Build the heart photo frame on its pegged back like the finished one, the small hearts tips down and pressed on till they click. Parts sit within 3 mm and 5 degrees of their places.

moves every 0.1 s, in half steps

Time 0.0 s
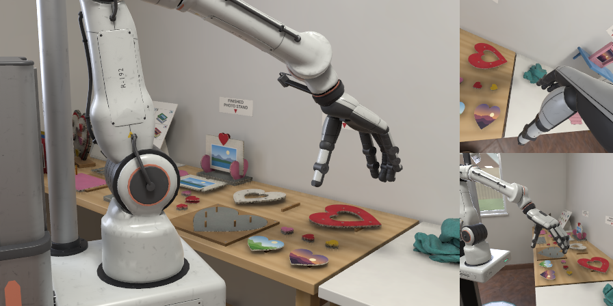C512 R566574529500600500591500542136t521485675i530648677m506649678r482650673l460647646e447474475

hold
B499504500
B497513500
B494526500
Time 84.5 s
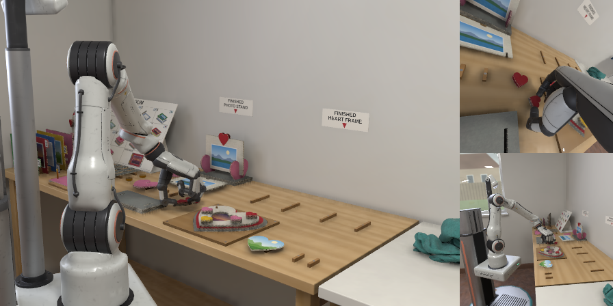C512 R464630645503600500596497529016t524540654i525592656m509561596r486557586l470557578e425515541

R506466496500466500500t500505499m500500496r500501496l500501497
R508470494500454500500i501494498m500500496r499501496l500501497
R516472491502446500500m500500496r499501496l500501497
R522478489502444500500
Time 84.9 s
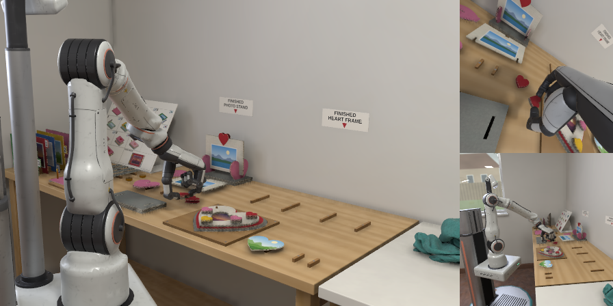C512 R467624644503600501579497561016t524540654i525592656m509562592r486558582l469558574e425514529

R524486489500452500500m500501497r500502498l500501498
R522490491500460500500
R520492493502464502500m500502498r500502498
R518494493502468502500
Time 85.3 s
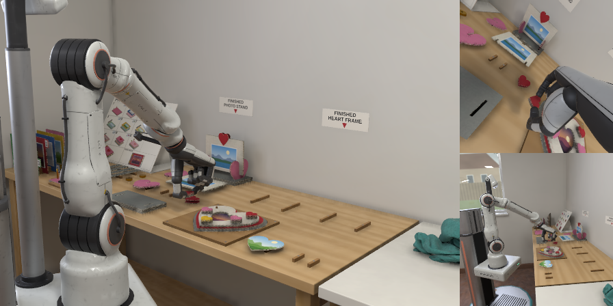C512 R471622643502600501557498582017t524540654i525592656m509563589r486560580l469559573e423514523

R516496493502472500500
R516496493502474500500
R516496493502474500500
R514498493500474500500
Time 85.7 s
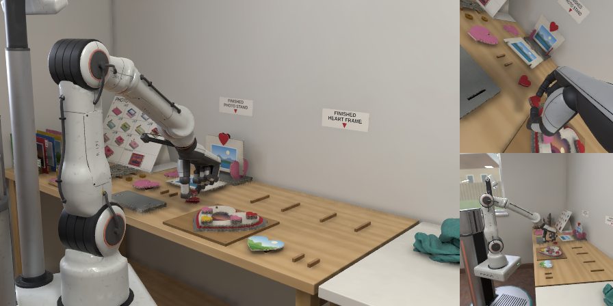C512 R474622642502600502540497592017t524540654i525592656m509564589r486561580l469559573e423514523

R514498493500474500500
R516498493500474502500
R516498493500474502500
R514498495502472500500
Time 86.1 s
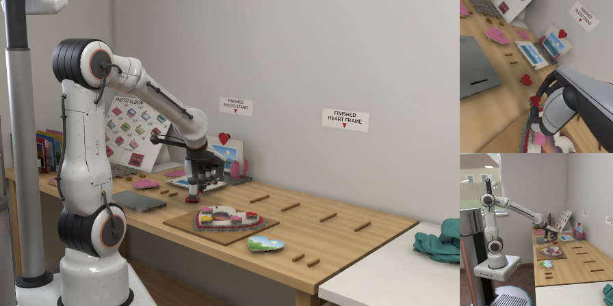C512 R478622641501600502521498598017t524540654i525592656m509564589r486561580l469559573e424514526

R516498493502466500500
R522498491500462500500
R526500491500456500500
R528500491500450502500
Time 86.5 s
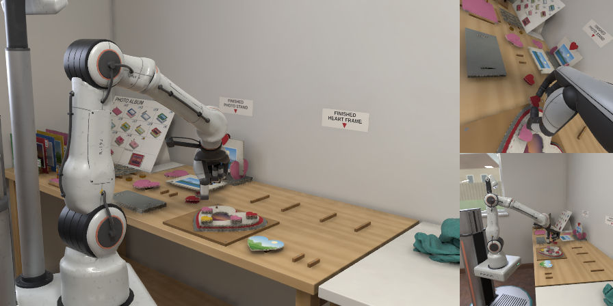C512 R482621639501600503491497600017t524540654i525592656m509564589r486561580l469559573e428514531

R532500489500446502500
R534500489500442500500
R534502489498442500500
R532506489498446502500
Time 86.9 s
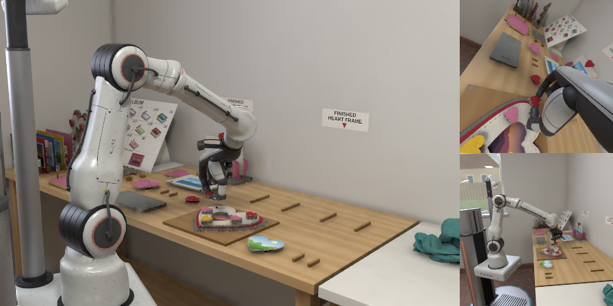C512 R489622638500600504451497587017t524540654i525592656m509564589r486561580l469559573e439516541

R530512489498450502500
R520520489496460500500
R510522494496474500500
R504514496498488500500
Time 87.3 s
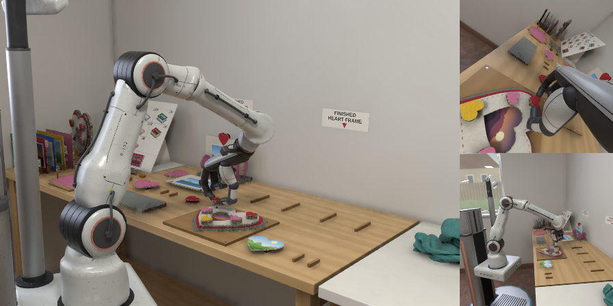C512 R493626636498600503431497572017t524540654i525592656m509564589r486561580l469559573e449521549

hold
hold
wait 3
R498498496
hold
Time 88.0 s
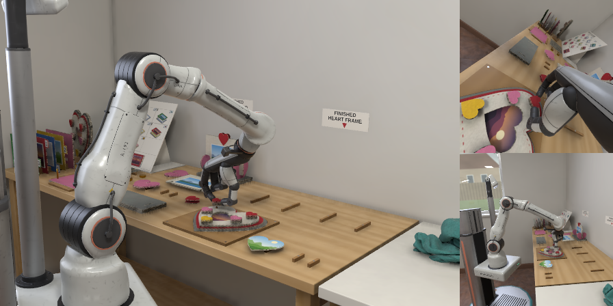C512 R493626636498600503431497572017t524540654i525592656m509564589r486561580l469559573e450521550

hold
R500502498
R502506498
R502508496
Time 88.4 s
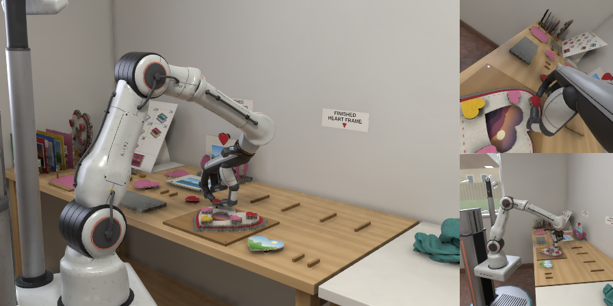C512 R493627636498600502431497572017t524540654i525592656m509564589r486561580l469559573e450521550

R500508496
R498508498
R498506498
R500504498
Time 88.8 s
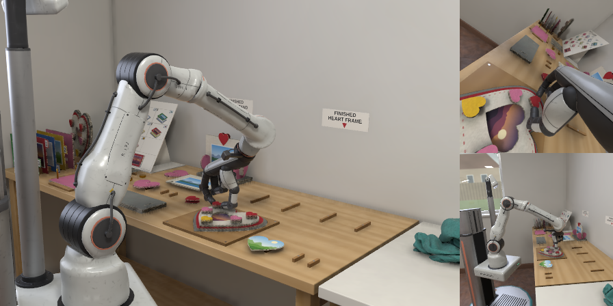C512 R493629636498600502431497572017t524540654i525592656m509564589r486561579l469559573e451521551

R500500498
hold
hold
Rt500504499i500496499
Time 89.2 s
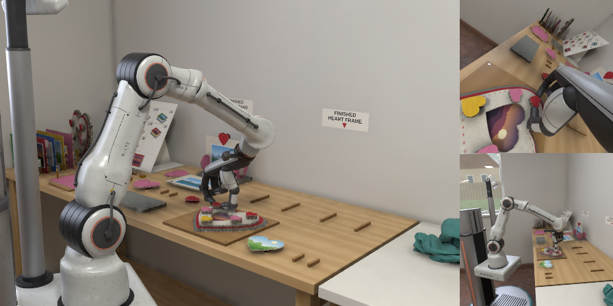C512 R493629636498600502431497572017t524540654i525592656m509564589r486561579l469559573e451521551

Rt500501500i500499500
Rt500499500i500501500
Rt500499500
Rt500498500i500502500
Rt500497500i500502500
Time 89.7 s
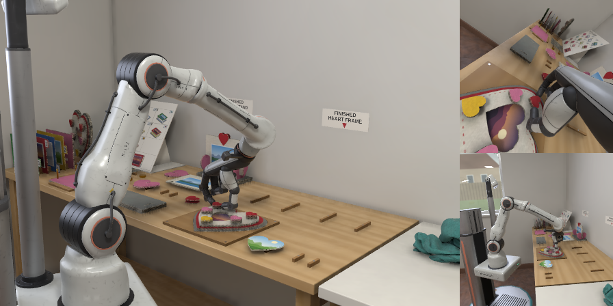C512 R493629636498600502431497572019t524538655i524594656m509564589r486561579l469559573e451521551

Rt499495501i499505500m500499503r500499502l500499502
Rt499497500m500499508r500496504l500500504
Rt500498500m500497511r500498508l500499505
R500496498m500498510r500499506l502496506
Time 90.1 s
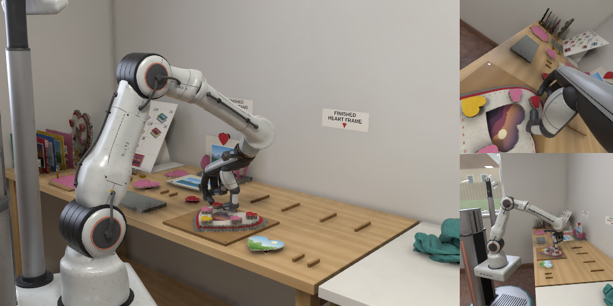C512 R493629636498600502431497572025t523534655i524599656m509562596r486557584l469559576e451521551

Rm500500508r500500504l501497507
Rm500501505r500500503
Rm500501503r500500503
Rm500500502r500500503l501500502
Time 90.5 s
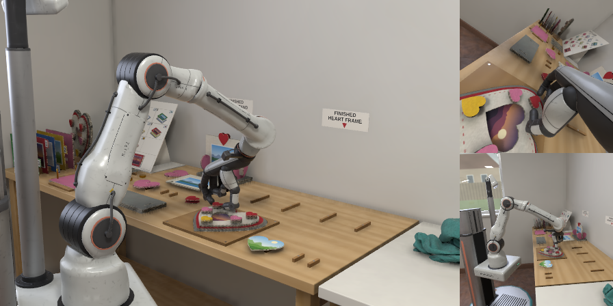C512 R493629636498600502431497572025t524534655i523599657m509562604r486558589l469556583e451521551

Rr500500503l501500502
R498496498r500500503
R498484498
R498466498
